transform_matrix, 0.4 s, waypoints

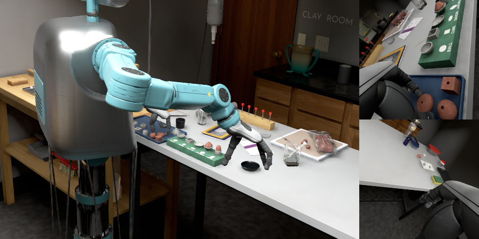R 323 -504 222, 0 1 -100, 91 -42 0, 96, tips 15 -12 123, 21 106 124, 4 106 125. L 365 241 19, 0 0 -100, -93 37 0, 18, tips 15 -24 124, 15 -72 126, 6 -44 74. Base. Camera -394 -1588 829, 39 85 -35, 91 -41 4
right matrix: 0.420 0.907 0.000 0.323 0.907 -0.420 0.007 -0.504 0.006 -0.003 -1.000 0.222; gripper: 0.096; thumb: 0.015 -0.012 0.123; index: 0.021 0.106 0.124; middle: 0.004 0.106 0.125
left matrix: -0.372 -0.928 0.001 0.365 -0.928 0.372 0.003 0.241 -0.003 0.001 -1.000 0.019; gripper: 0.018; thumb: 0.015 -0.024 0.124; index: 0.015 -0.072 0.126; middle: 0.006 -0.044 0.074
base: 0.000 0.000 0.000

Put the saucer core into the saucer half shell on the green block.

left matrix: -0.363 -0.932 -0.003 0.365 -0.932 0.363 0.004 0.239 -0.003 0.004 -1.000 0.031; gripper: 0.003; thumb: 0.015 -0.027 0.124; index: 0.015 -0.068 0.125; middle: 0.006 -0.044 0.071
